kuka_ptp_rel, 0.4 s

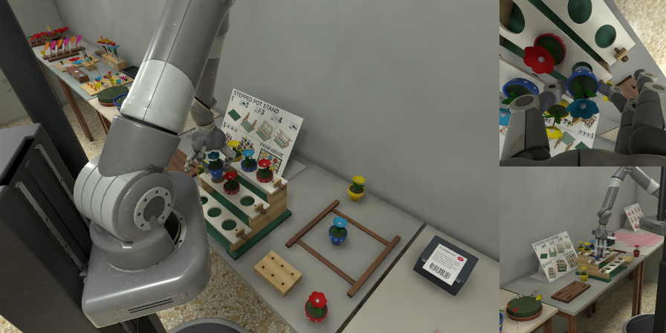R joints -42 43 32 119 -68 28 -41, 231 470 192, 6 14 -99, -91 41 1, 54, tips 0 -40 176, 30 98 175, 0 37 178, -30 103 173. Torso joints 927. Base. Camera 185 -384 856, 15 76 -63, 97 -25 -6

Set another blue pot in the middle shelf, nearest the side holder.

PTP_REL {A1 -0.97, A2 1.45, A3 -1.54, A4 -0.54, A5 -1.61, A6 -1.24, A7 1.82}
GRIP(39.2)
